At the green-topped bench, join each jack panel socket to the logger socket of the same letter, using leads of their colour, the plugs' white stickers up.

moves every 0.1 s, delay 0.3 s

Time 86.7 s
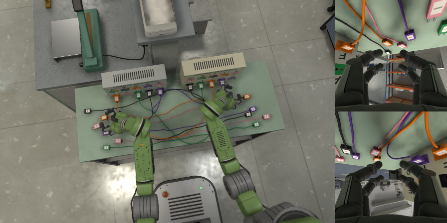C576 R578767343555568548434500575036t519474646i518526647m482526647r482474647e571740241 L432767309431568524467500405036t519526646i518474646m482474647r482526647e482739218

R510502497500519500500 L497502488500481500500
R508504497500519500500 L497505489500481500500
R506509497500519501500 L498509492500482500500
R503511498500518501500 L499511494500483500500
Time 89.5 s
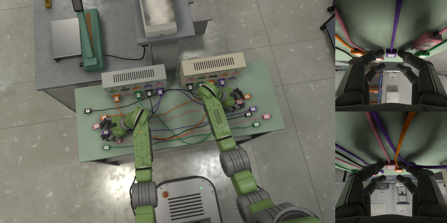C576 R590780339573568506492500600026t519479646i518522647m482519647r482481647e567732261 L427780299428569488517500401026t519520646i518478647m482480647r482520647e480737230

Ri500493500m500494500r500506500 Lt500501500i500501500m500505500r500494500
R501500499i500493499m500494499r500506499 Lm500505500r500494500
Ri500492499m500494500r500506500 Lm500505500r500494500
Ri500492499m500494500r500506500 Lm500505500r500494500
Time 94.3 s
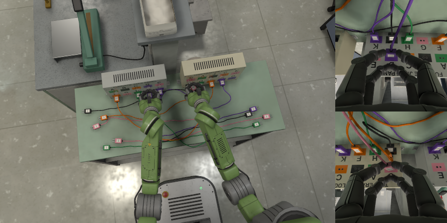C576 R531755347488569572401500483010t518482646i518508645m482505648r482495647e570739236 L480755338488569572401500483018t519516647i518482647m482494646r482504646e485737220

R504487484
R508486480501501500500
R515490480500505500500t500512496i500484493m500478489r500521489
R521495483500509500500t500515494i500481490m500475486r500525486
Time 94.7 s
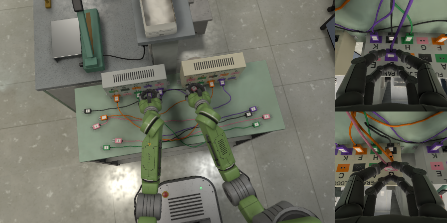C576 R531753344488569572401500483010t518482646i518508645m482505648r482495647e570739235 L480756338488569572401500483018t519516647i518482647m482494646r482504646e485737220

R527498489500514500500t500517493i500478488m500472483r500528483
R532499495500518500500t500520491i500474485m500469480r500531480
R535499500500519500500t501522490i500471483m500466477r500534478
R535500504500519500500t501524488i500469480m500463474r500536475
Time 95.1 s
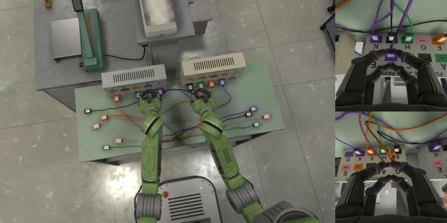C576 R539750337495568573400500493010t518482646i518508645m482505648r482495647e573739229 L480755338488569572401500483018t519516647i518482647m482494646r482504646e485737220

R535500505500520500500t501522490i500472483m500466477r500534478
R536499505500520500500t500524488i500469480m500463474r500536475
R536498505500519499500t500522490i500472483m500466477r500533478
R536499504500519499500t500524488i500469480m500463474r500536475
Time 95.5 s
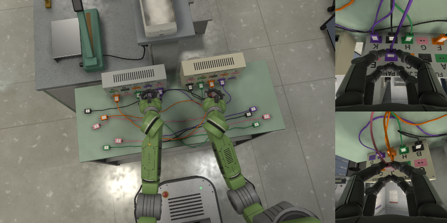C576 R554750337515568571402500521009t519482646i518508645m482505647r482495647e574739228 L480756338488569572401500483018t519516647i518482647m482494646r482504646e485737220

R536499504500520500500
R536499505500520500500t500522490i500472483m500466478r500533478
R535499505500519500500t500523489i500471482m500465476r500535476
R535499505500519500500t500524488i500469480m500463474r500536475
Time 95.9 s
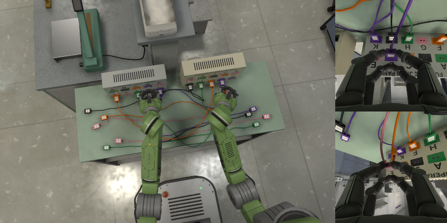C576 R570750340535568564412500548009t518482646i518508645m482505647r482495647e574738233 L480755338488569572401500483018t519516647i518482647m482494646r482504646e485737220

R534500506500519499500
R531503507500519499500t500522490i500472483m500466477r500534478
R526507508500519500500t500519492i500475486m500469481r500531481
R520511509501519500500t500522490i500472483m500466477r500534478
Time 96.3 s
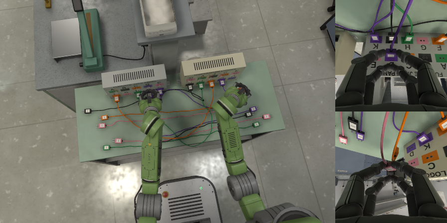C576 R586750342552569551430500571009t518482646i518508645m482505647r482495647e573735240 L480756338488569572401500483018t519516647i518482647m482494646r482504646e485737220

R512514508500519500500t500524488i500469480m500463474r500536475
R507515506500518500500
R503511504500513500500
R500507502500508500500t500518492i500476487m500470482r500529482
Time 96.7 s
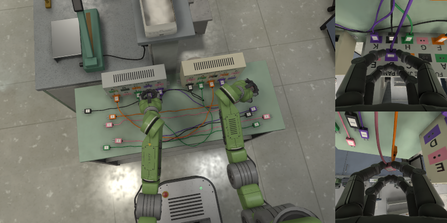C576 R596753346563568537450500587009t518482646i518508645m482505647r482495647e573732250 L480755338488569572401500483018t519516647i518482647m482494646r482504646e485737220

R499503500501504500500t500516493i500480489m500474485r500526485
Rt500511496i500486494m500480490r500519490
hold
hold
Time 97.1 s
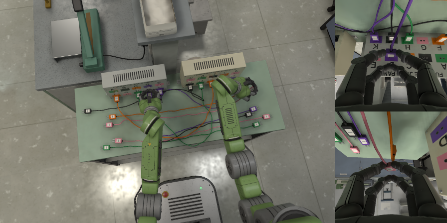C576 R598759348570568522469500595009t518482646i518508645m482505648r482495647e571729259 L480756338488569572401500483018t519516647i518482647m482494646r482504646e485737220

Rr500520490
hold
hold
hold
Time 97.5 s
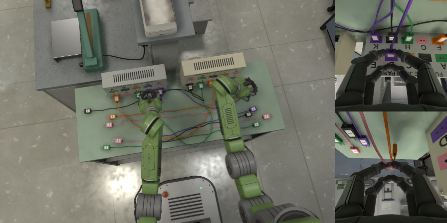C576 R598759348570568522470500595010t518482646i518508646m482505648r482495647e571729259 L480755338488569572401500483018t519516647i518482647m482494646r482504646e485737220

hold
hold
hold
hold
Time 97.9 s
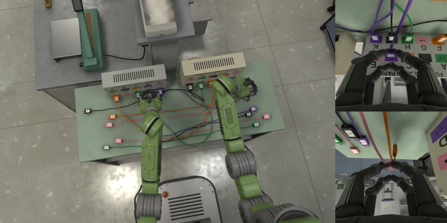C576 R598759348570568522470500595010t518482646i518508646m482505648r482495648e571729259 L480756338488569572401500483018t519516647i518482647m482494646r482504646e485737220

hold
hold
hold
hold
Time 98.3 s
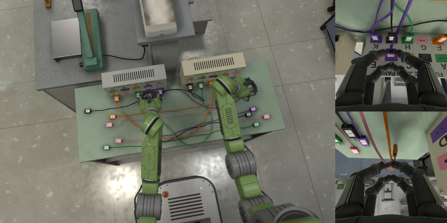C576 R598759348570568522470500595010t518482646i518508646m482505648r482495648e571729259 L480756338488569572401500483018t519516647i518482647m482494646r482504646e485737220

hold
hold
hold
hold
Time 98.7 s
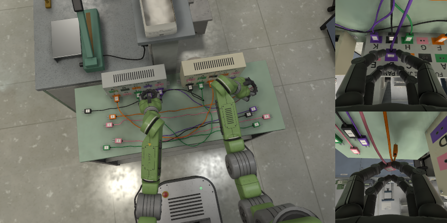C576 R598759348570568522470500595010t518482646i518508646m482505648r482495648e571729259 L480755338488569572401500483018t519516647i518482647m482494646r482504646e485737220

R499500502
R497501505
R496503508
R496506509
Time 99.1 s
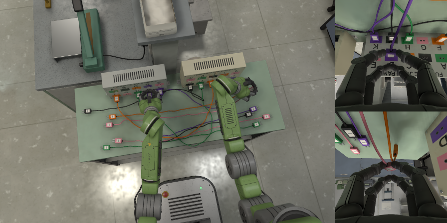C576 R598759348570568522470500595010t518482646i518508646m482505648r482495648e571729259 L480755338488569572401500483018t519516647i518482647m482494646r482504646e485737220

R497507506500501500500
R499508500500502500500
R503508491500502500500
R506509483500502500500
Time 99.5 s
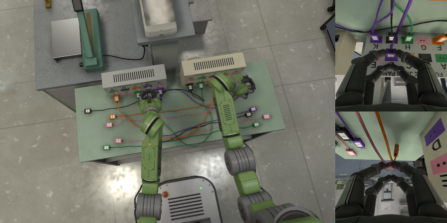C576 R597761351570568522470500595010t518482646i518508646m482505648r482495648e570727262 L480756338488569572401500483018t519516647i518482647m482494646r482504646e485737220

R507511480500503500500
R507513480500504500500
R507516482500505500500
R506517484500505500500
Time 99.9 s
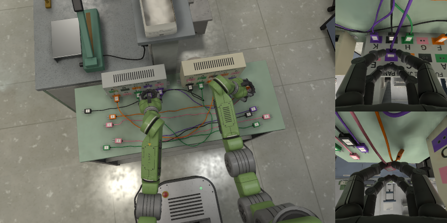C576 R598765347571568519473500596010t518482646i518508646m482505648r482495648e570729261 L480756338488569572401500483018t519516647i518482647m482494646r482504646e485737220

R504516488500505500500
R503515491500504500500
R501514494500503500500
R500512496
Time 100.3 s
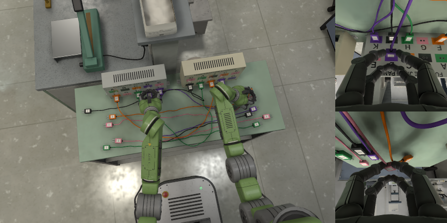C576 R601772340572568515480500598010t518482646i518508646m482505648r482495648e572733256 L480756338488569572401500483018t519516647i518482647m482494646r482504646e485737220

R500509498
R500506499
R500503499
hold
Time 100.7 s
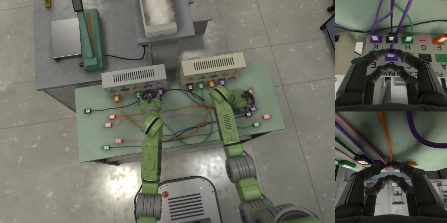C576 R602778338572568512484500599010t518482646i518508646m482505648r482495648e572735255 L480755338488569572401500483018t519516647i518482647m482494646r482504646e485737220

hold
hold
Rt501510496i500488494m500483491r500517491
Rt501503498i500500498m500498496r500502496
Rt500495500i500513501m500515499r500485499
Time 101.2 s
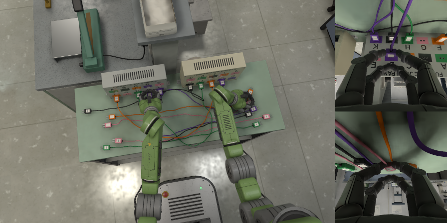C576 R602780338572568512484500599010t518482646i518508646m482505648r482495648e572735255 L480755338488569572401500483018t519516647i518482647m482494646r482504646e485737220

Rt500492500i500518501m500521499r500480499
Rt500491501i500518501r500482501
Rt500495500i500509500
Rt500499500m500504500
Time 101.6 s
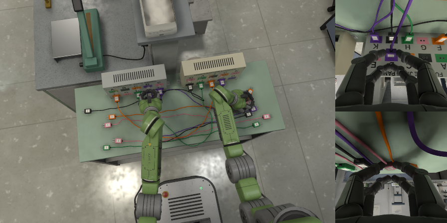C576 R602780338572568512483500599018t518480646i518514646m482511646r482489646e572735255 L480755338488569572401500483018t519516647i518482647m482494646r482504646e485737220

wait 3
R500498499
R500496499
R500492499500499500500
R500488499500498500500
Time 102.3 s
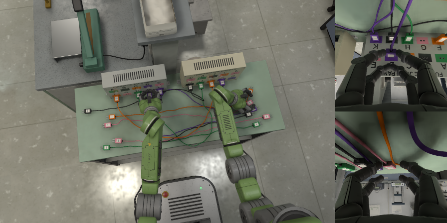C576 R602780338572568512483500599037t518474646i518527646m482526646r482474647e572735255 L480755338488569572401500483018t519516647i518482647m482494646r482504646e485737220

R501486500500495500500
R502485502500490500500
R502486503500485500500
R502490503500483500500
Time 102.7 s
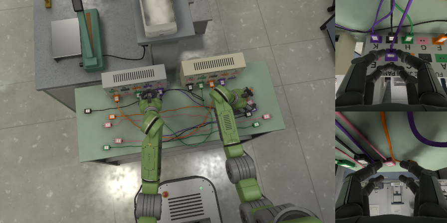C576 R602777338572568513482500598037t518474646i518527646m482526646r482474647e572735254 L480756338488569572401500483018t519516647i518482647m482494646r482504646e485737220

R503494503500483500500
R504495504501483500500
R504497504501482500500
R503498504500482499500
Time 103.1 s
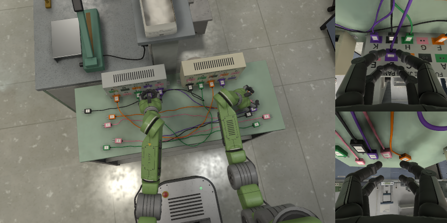C576 R602772340569568525466500594037t518474646i518527646m482526646r482474647e574736248 L480756338488569572401500483018t519516647i518482647m482494646r482504646e485737220

R503498504500482499500
R503498504500482500500
R503499504500482500500
R503499505501482500500
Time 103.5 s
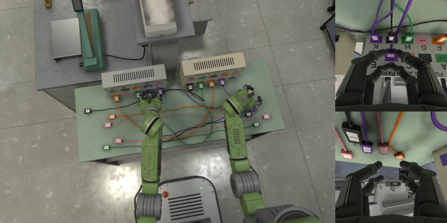C576 R604770343558568544440500580037t518474646i518527646m482526646r482474647e577739240 L480755338488569572401500483018t519516647i518482647m482494646r482504646e485737220

R503500505501483500500
R503501505500483500500
R503501505500483500500
R503502504500484500500
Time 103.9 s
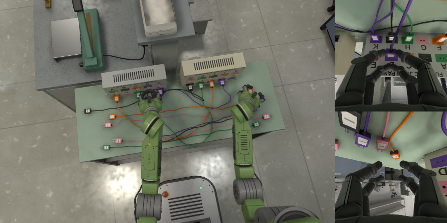C576 R605770346545568558421500561037t518474646i518527646m482526646r482474647e580741234 L480755338488569572401500483018t519516647i518482647m482494646r482504646e485737220

R503502503500488500500
R502502502501491500500
R500501501501495500500
R500500500500498500500
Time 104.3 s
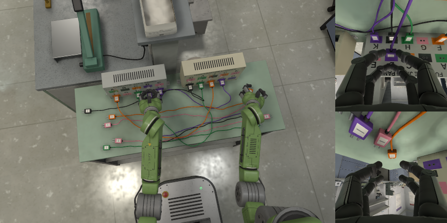C576 R605771348531568566409500542037t518474646i518527646m482526646r482474647e582742231 L480755338488569572401500483018t519516647i518482647m482494646r482504646e485737220

hold
hold
hold
R499502501500502500500
